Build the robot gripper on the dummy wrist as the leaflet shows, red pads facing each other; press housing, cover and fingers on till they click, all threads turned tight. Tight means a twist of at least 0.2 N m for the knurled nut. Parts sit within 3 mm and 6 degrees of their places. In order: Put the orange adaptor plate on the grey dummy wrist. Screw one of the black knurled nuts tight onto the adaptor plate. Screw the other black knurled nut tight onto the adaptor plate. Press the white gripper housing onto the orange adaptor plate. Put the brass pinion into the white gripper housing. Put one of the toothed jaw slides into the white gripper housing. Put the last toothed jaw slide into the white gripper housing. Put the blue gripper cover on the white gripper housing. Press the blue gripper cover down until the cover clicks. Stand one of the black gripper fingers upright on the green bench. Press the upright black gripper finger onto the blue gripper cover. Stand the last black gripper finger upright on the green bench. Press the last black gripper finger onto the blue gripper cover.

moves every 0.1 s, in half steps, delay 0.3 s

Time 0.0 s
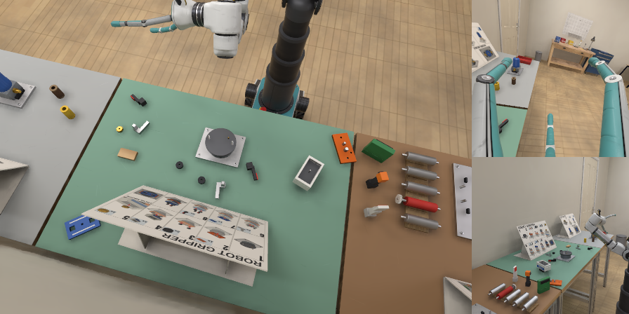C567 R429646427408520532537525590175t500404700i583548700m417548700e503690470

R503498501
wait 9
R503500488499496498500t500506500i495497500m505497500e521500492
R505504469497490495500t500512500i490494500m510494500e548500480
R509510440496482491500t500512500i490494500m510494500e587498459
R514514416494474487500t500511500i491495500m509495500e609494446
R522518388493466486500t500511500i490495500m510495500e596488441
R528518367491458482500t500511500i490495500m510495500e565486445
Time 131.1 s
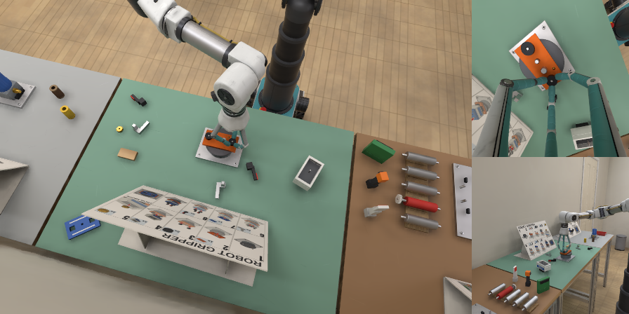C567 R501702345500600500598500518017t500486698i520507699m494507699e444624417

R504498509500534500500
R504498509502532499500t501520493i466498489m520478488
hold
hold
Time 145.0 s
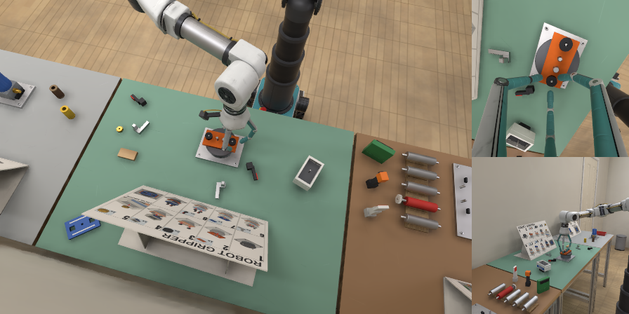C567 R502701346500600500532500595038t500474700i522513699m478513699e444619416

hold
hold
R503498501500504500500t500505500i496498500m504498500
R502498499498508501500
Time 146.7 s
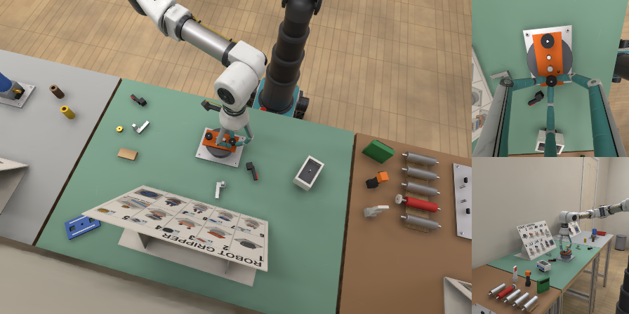C567 R502701346500600500584500554021t500483700i519511699m490507700e444622417

Ri474487490m524479487
Rt500522492i472489489m522479487
Ri471490489
hold
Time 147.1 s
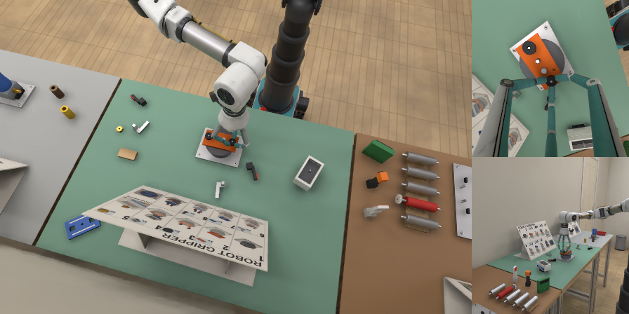C567 R501702345500600500598500520017t500486699i519507699m492506699e444624418

hold
R503498507501518502500
R503498507501534502500i470491489m522482488
R503498507501534502500
R503498507500522500500
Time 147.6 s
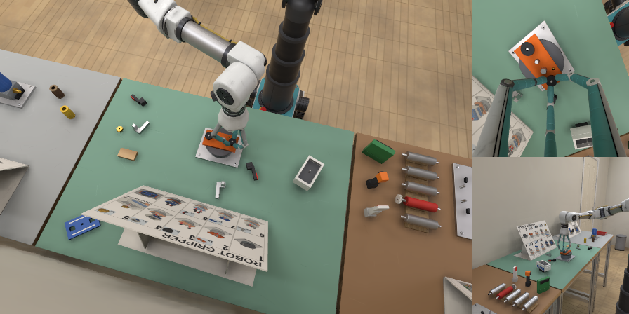C567 R501702345500600499599500516017t500486699i519507699m492505698e444625418

Ri468493489m521480488
R506498508
Ri467495489m520479488
hold
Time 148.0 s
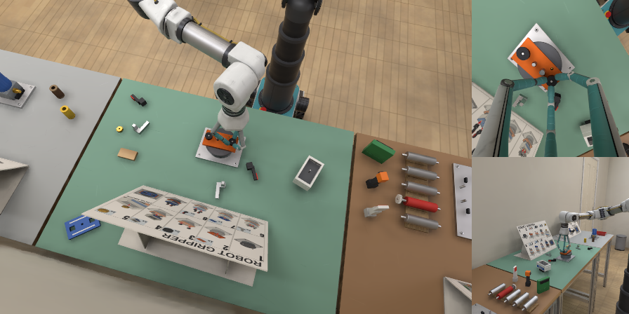C567 R501702345500600499600500501017t500486699i519506699m492506699e445626418

hold
R506498508502518499500t501521492i467496489m520478488
R506498508502534499500
R506498508502534499500t501521492i466497488
R508498507
Rt501521492i465499488m520476487
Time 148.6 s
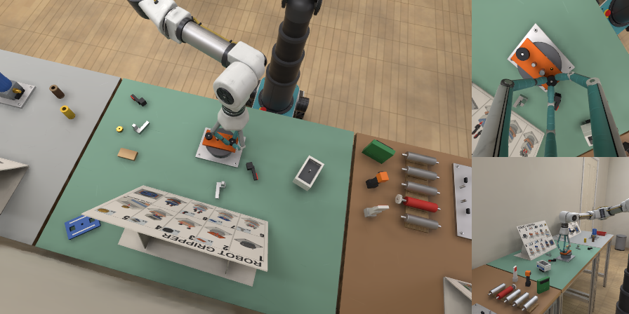C567 R501701345500600499600500497017t500486699i519506699m492506699e445626418

R508498507500504500500
Rt501521492i464501488m519475487
hold
hold
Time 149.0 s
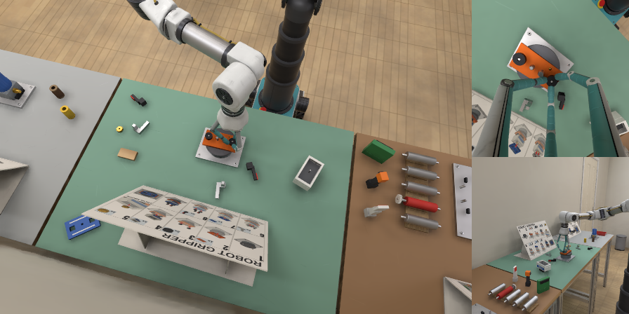C567 R501701345500600500599500485017t500486699i520506699m492506699e445627418

R510496506t500511496i484496495m511488494
Rt500499500i500499500m501500500
Ri501501500m500501500
R508494507t500499500i501502500m499501500
Rt500499500i501503500m498501500
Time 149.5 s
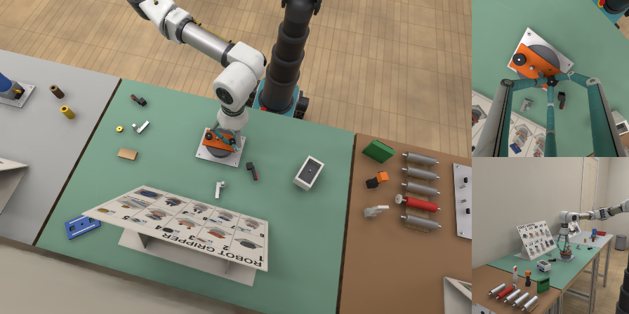C567 R501701345500600499599500485018t500486699i520505699m491506699e445627418

R506494508t500498500i501502500m497501500
Rt500495500i503504500m491505500
Rt500494500i501504500m491504500
Rt500493500i499503500
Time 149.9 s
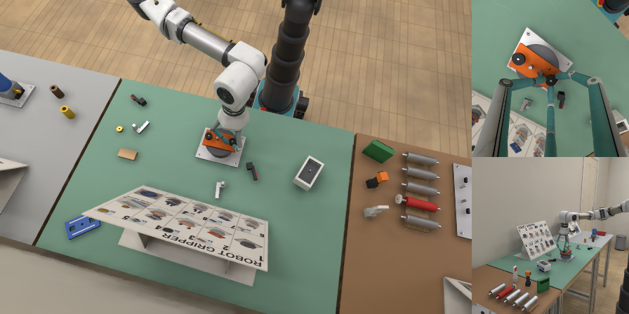C567 R501701345500600499599500484023t500483699i522507699m490507699e445626418

Ri497501500
Rt500493501i497500500
hold
R500498504501496502500t500491502i500501500m498501500
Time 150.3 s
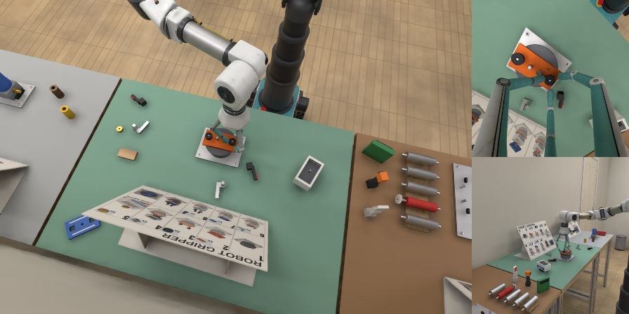C567 R502700345500600499599500484034t500479698i523511699m480512699e445626418

R500496504501492502500t500490502
R499492503500480500500
R497488504500466500500t500490502
R496488502500444500500t500491502
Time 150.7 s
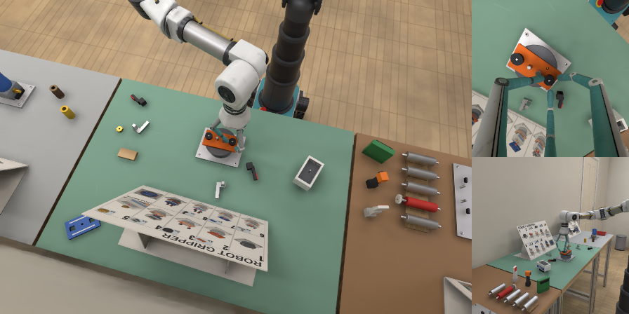C567 R502700346500600499599500485034t500478698i521512699m479512699e445626418

R499492503503416501500e494478496
R503498501501394502500t500498501e495474494
R504500500500384500500t500505499
R507504501500380500500t500507499
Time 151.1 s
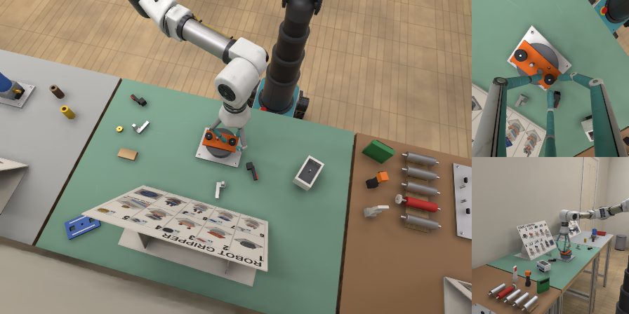C567 R501699346500600499600500506042t500468700i521512699m478513699e444624418

R505508502500376500500
R504510500500380500500
R503510501500392500500
R503508501500418500500
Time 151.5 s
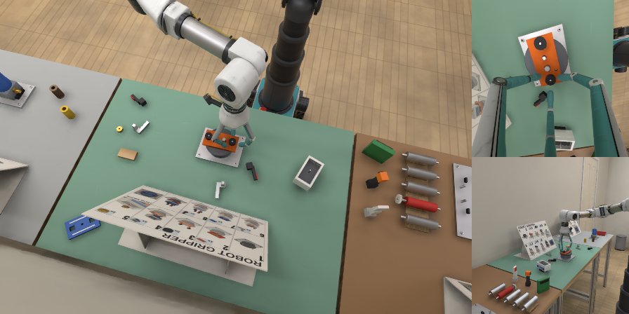C567 R502699346500600500576500565039t500473700i521512699m478513699e444621417

R503502501500450500500
hold
R503498501
hold
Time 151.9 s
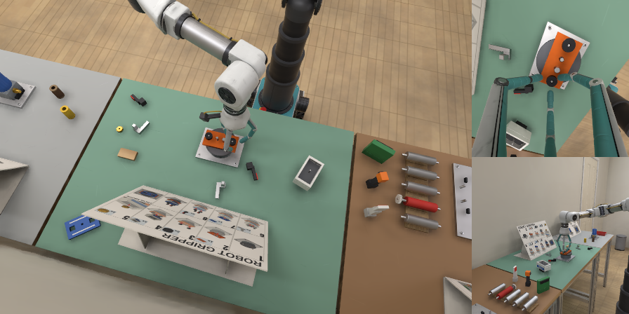C567 R502701346500600500528500596038t500474700i521512699m478513699e444620416

hold
R503498501500504500500t500503500i498499500m502499500
R503498501500508500500t500506500i496498500m504498500
R503498501500510500500
R503498501498512501500t500506500i500500501m504498500
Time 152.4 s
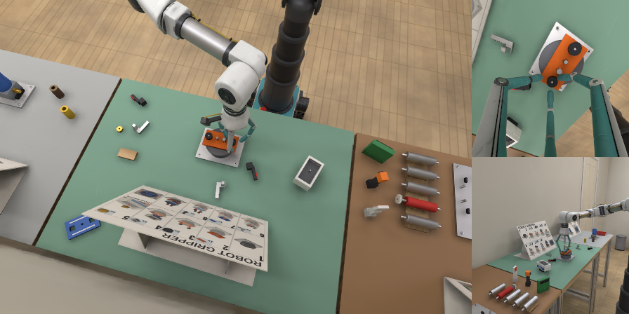C567 R502702346500600500522500597038t500474700i521512699m478513699e444619416

R503498501498518501500t500506500i501501500m504498500
R503498501500528500500t500505500m504498500
R500496500500548500500t500506500m504498501
R500498500500568500500t500501500m504498500e499504503
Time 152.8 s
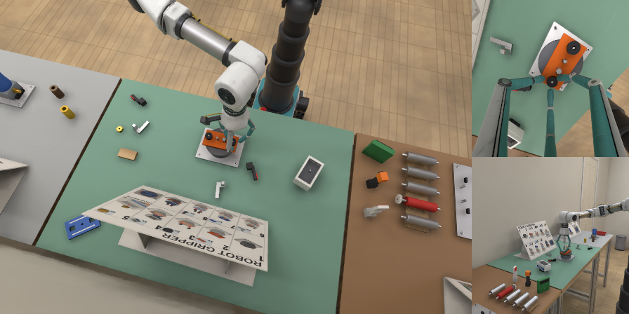C567 R502702346500600500528500596028t500482700i520512700m483510699e444620416

R501498502500580500500m504497500
R500498504500586500500m505497500
R500498504500586500500m504497500
R499498503501588502500t500503499i499499500m501499499
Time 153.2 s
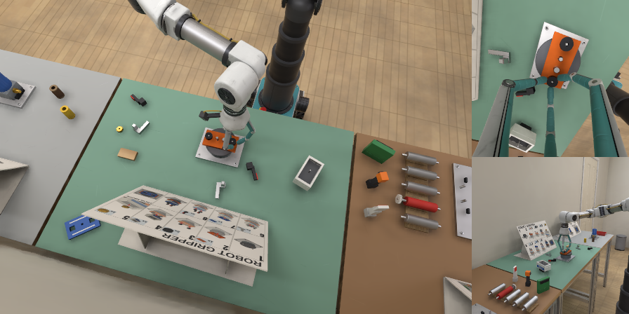C567 R502701346500600500554500584023t500485700i521512699m488508700e444621417

R500498504501588502500t500512496i489493497m510493495
R500498504501584502500t500520492i479488492m520487490
R503498505500560500500t500525490i474485489m527481486
Ri475488490m525479486
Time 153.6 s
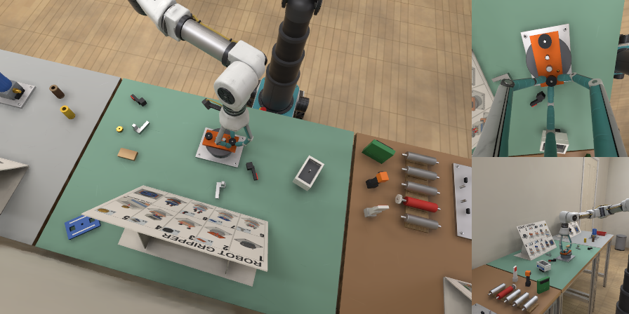C567 R501701346500600500587500549022t500484700i520512699m490508700e444623417

Rm524478486
Ri473490490m523480487
Rm524482487
hold
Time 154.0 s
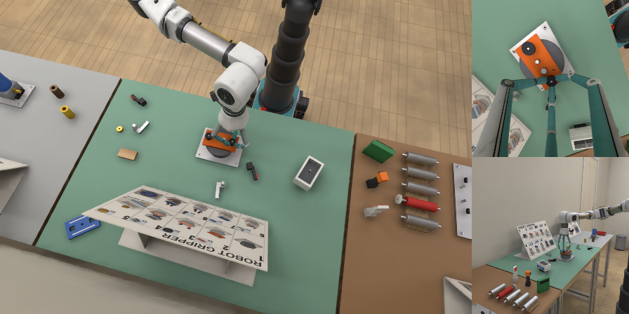C567 R501702345500600499598500519017t500486699i518508698m492506699e444625418

hold
R505496506500518500500
R505496506500534500500i472491489
R505498506500534500500
hold
Rt500522492i470493489m523481487
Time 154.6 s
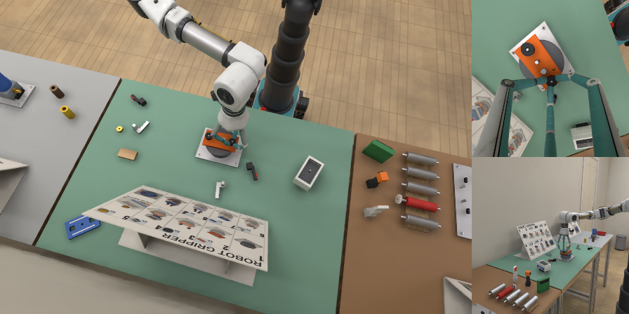C567 R501702345500600499599500514017t500486699i519508699m492505699e444625418

hold
Ri469495489m522480487
hold
hold
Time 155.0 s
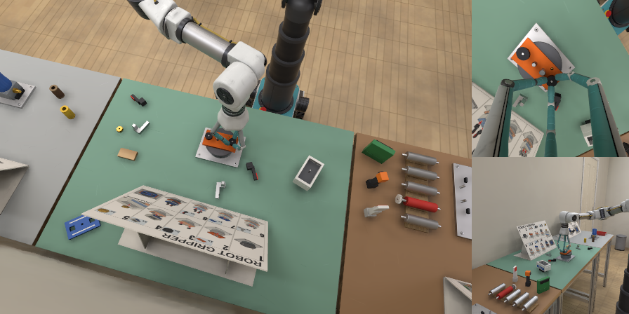C567 R501702345500600499600500502017t500487699i519507699m492507699e445626418

R508496507502520499500
R508496507502536499500i468496489m522479487
R508498507502534499500
Ri467498489m521477487
hold
Rt501521492i466500489m520476487
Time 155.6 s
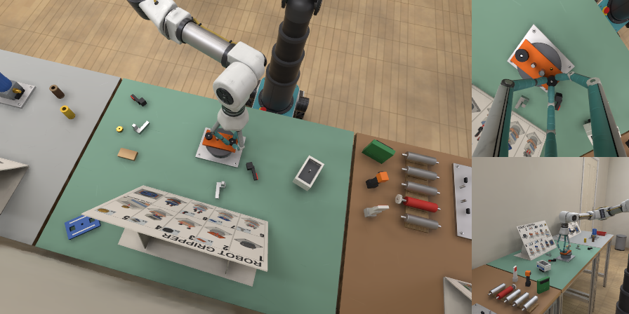C567 R501702345500600499600500490017t500487699i520506699m492507699e445627418

R511498508500502500500t501521492i465501488
hold
Rt501521492i465502488m520475486
hold
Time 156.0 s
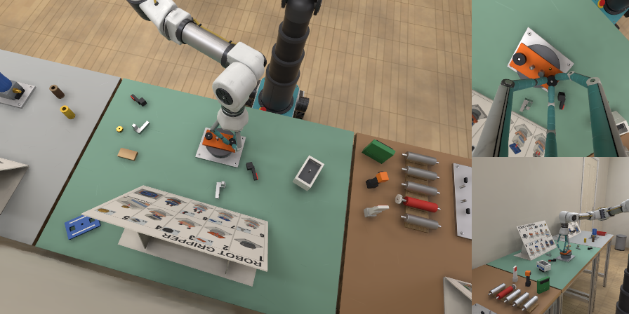C567 R501702345500600499599500485017t500487699i520506699m492507699e445627418

Rt500511496i484497495m511488494
R511496508t500501500i500499500m500501500
Rt500499500i501500500
R508494507t500499500i501502500m499501500
Rt500499499i501503500m498501500
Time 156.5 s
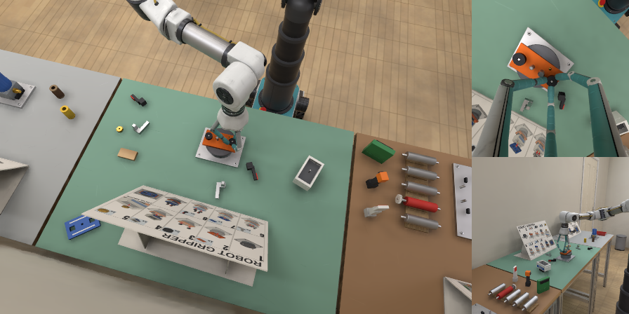C567 R501701345500600499599500485019t500485699i521506699m492507699e445627418

R506494508t500499499i501502500m497502500
Rt500495499i503504500m491504500
Rt500494500i501504500m491504500
Rt500493501i499503501
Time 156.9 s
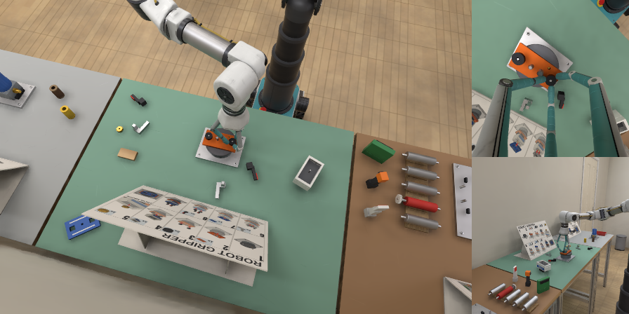C567 R501701345500600499599500484024t500482699i523508699m490508699e445627418

Ri497501500m497501500
Rt500494501i497500500
Rt500494501m499499500
R500498504t500490501i502502500m496501500
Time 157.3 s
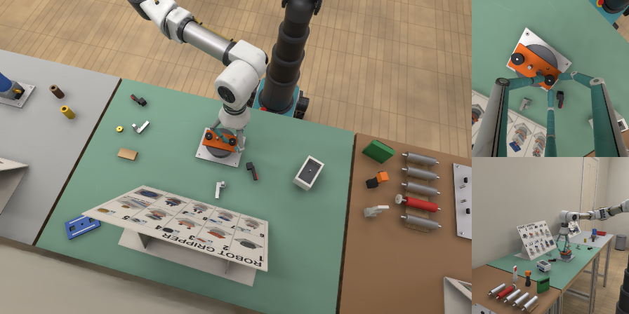C567 R502700345500600499599500484034t500479699i522512699m481512699e445627418

R498486505t500483501i507504500m491504500
R502472504t500475501i512507500m487507500
R520458495501504502500t500467501i514508500m485509500e507478481
R550452483500510500500t500473500i515509500m485509500
R594456465500516500500t500489500i515509500m485509500
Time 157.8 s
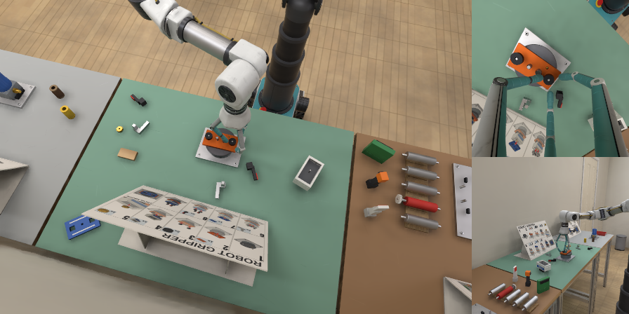C567 R502699346500600499599500484053t500466699i528516699m472516699e445626418

R628468453500522500500t500499500i511506500
R652482443500528500500t500504500
R664492440500530500500t500503500i502501500
R668500438500532500500
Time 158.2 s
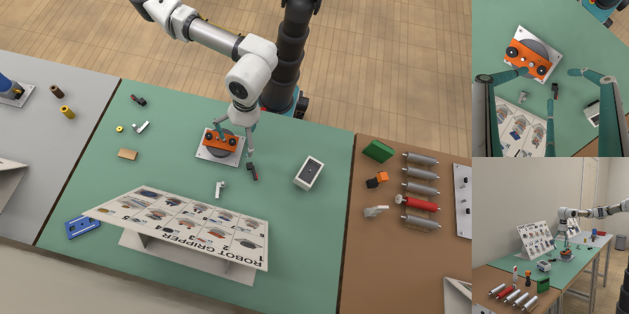C567 R513692341500600500597500477097t500442699i546526699m454526699e452624410

R666508439500530500500e647502426
R655514444498528501500e644500439
R642520449498526501500e637498453
R617524458497522499500
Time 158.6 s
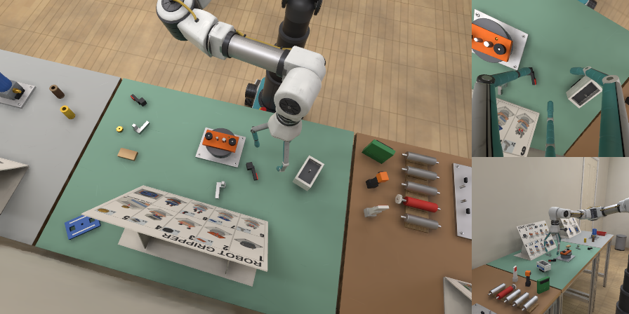C567 R540692331500600501592500460097t500445699i548527699m453527699e475625395

R595528466497518499500
R565528478497512499500
R541526487497508499500
R519518493
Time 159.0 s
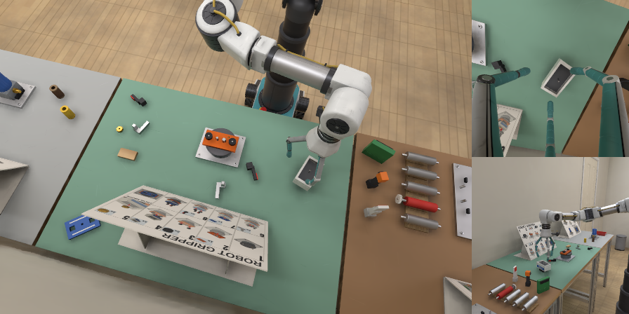C567 R561696323500600501585501448097t500445699i548527699m453527699e497625389

R508508498
hold
hold
hold
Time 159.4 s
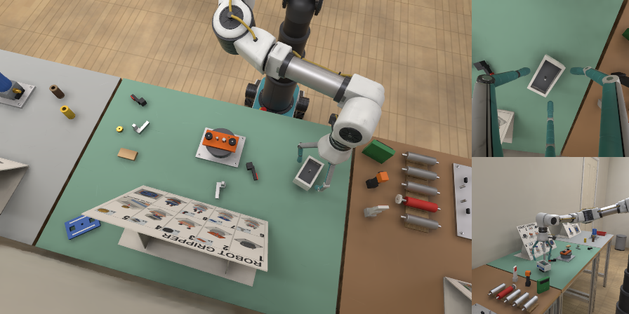C567 R566700321500600500583500445097t500445699i548527699m453527699e502627388

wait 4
R501504502t500501500i499500500m501500500
R500512500501502502500t500506500i493496500m507496500
R499522498t500503500i498499500m502499500
R498532496500502500500t500504500i496498500m504497500
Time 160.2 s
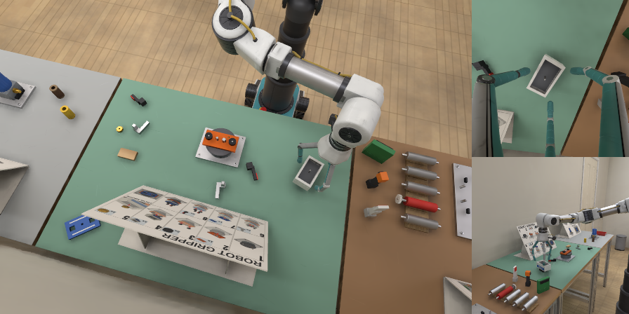C567 R566700321500600500583500445097t500445699i547527699m453527699e502627388

R499536498t500501500i501500500m499500500
R500534500
R503526501
R503518501
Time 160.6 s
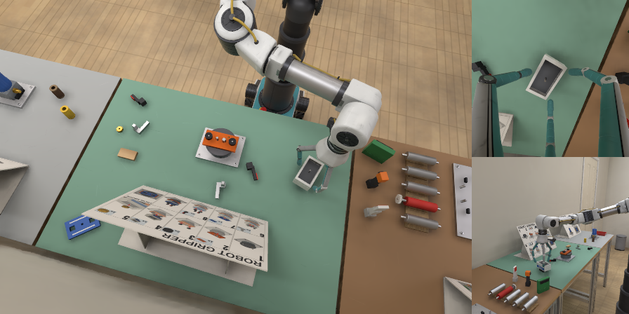C567 R565705321500600500583500444087t500450699i543525699m457525699e503629389

hold
R501504502
hold
hold
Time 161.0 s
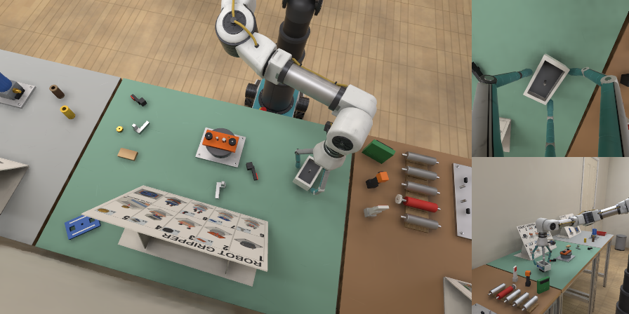C567 R565709321500600500583500444088t500450699i544525699m456525699e504630390

hold
Rt500503500i497499500m503499500
Rt500505500i495498500m505498500
Rt500505500
R503498501t500505500i496498500m504497500
Rt500505500i496497500m504497500
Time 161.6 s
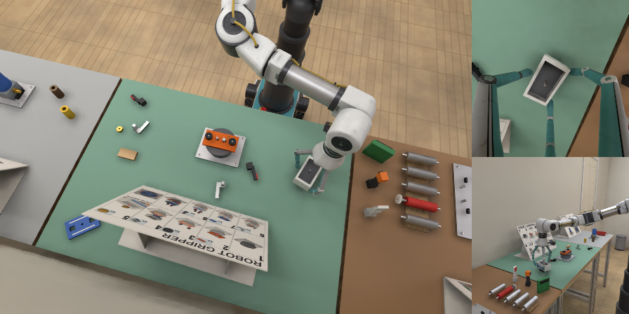C567 R565709321500600500583500444085t500451699i543524699m457525699e504631390

Rt500499500i496497500m504497500
Rt500499500i496497500m504498500
Ri496497500m499500500
Ri496497500
Ri496497500m498501500
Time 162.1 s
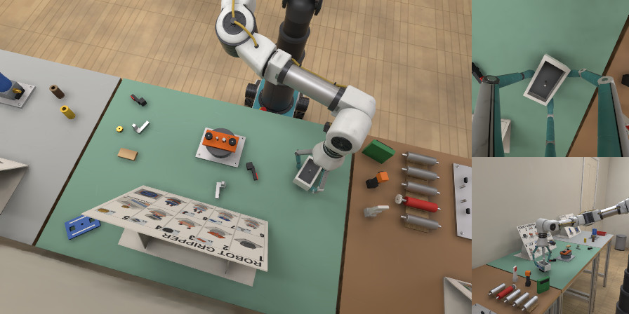C567 R565709321500600500583500444075t500454699i537521699m463521699e504631390

Ri496497500
Ri496497500
Ri496497500
Ri496497500
Ri495496499
hold
Ri499498499m501499500
Rt500508499i492494498m509495499
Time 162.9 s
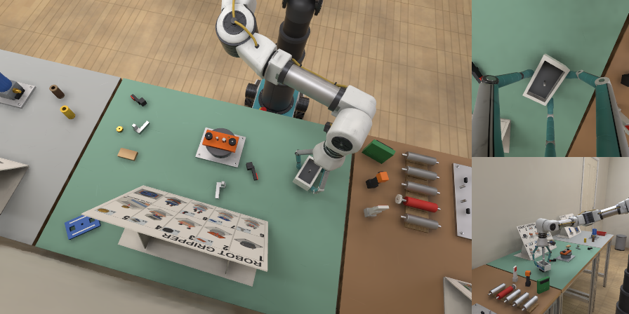C567 R565709321500600500583500444073t500453699i532520700m462522699e504631390

Rt500515498i484489496m517490497
Rt500519497i478486494m521488495
Ri482486495m514489496
Rt500522496i485483495m510488497
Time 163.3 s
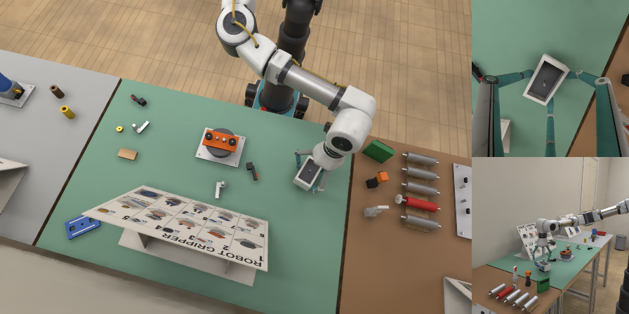C567 R565709321500600500583500444065t500455699i528519699m469520699e504631390

Rt500520497i489481496m506488499
Ri490480496
Ri490479496m505487498
hold
Ri491479495m504487497
hold
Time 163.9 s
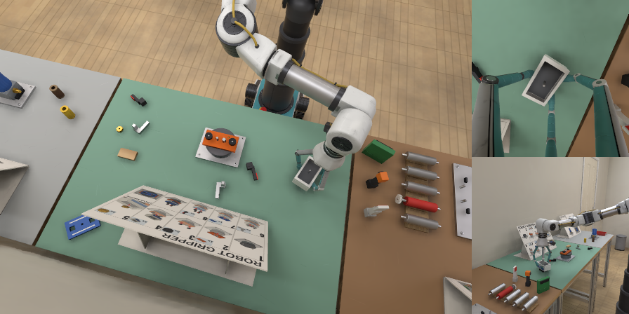C567 R565709321500600500583500444057t500455699i523518699m475518698e504631390

Ri492479495m503487498
R502498504
Ri493479496m502488499
hold
Rt500522497m501487498
R501498502
hold
Ri494480496m501487498
R501492502
R501480502
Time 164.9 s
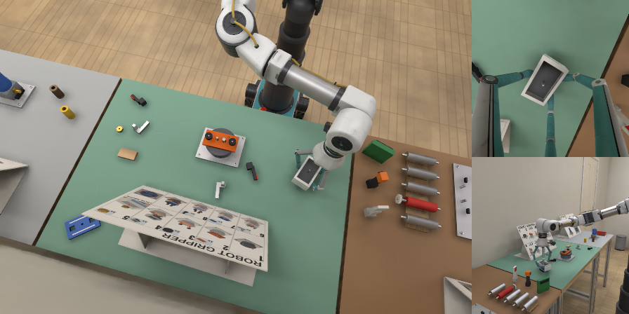C567 R565709321500600500583500444058t500453699i523517699m474516698e504631390

R495460504500498500500
R488436508500490500500
R468420517501474502500e450464497
R442414527501456502500e421458502
R415416540501434502500e393460513
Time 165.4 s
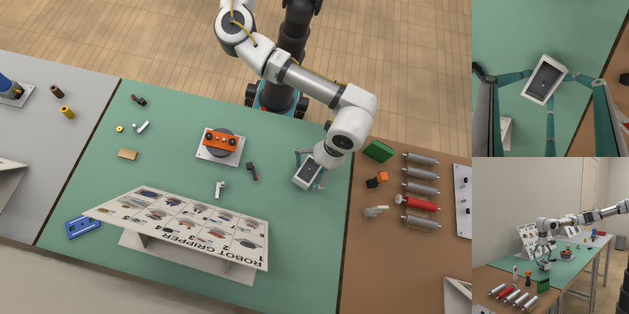C567 R564705321500600500584500445058t500453699i523517699m474515698e502629389

R390426552500416500500e372462523
R373434560502404499500e360462537
R362446563503396501500e358462550
R359456567503392501500e363466560
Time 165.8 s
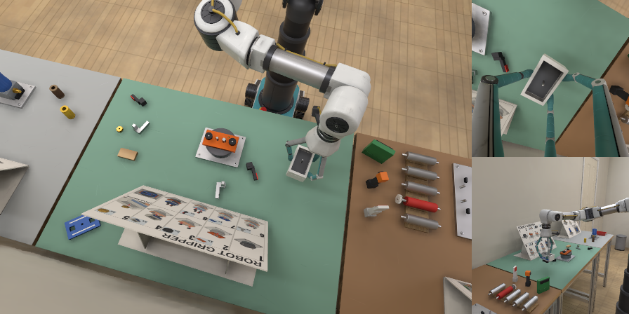C567 R552692326500600499597500475058t500453699i523517699m474515698e486623391

R355466568501388502500e366470572
R357474567501388502500e374470579
R357482567501388502500
R364490564503394501500
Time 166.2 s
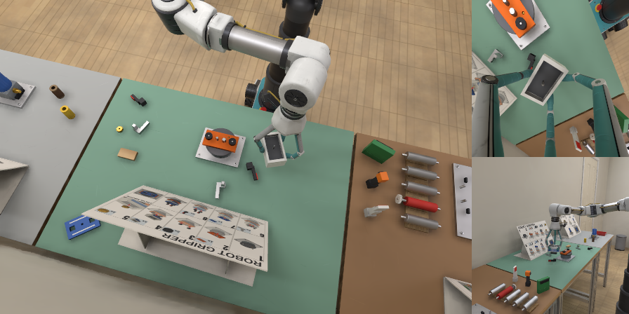C567 R529684337500600499594500534058t500453699i523517699m474515698e462618400

R375498559503402501500
R395508550501416502500
R415518540501432502500
R439522531501450502500
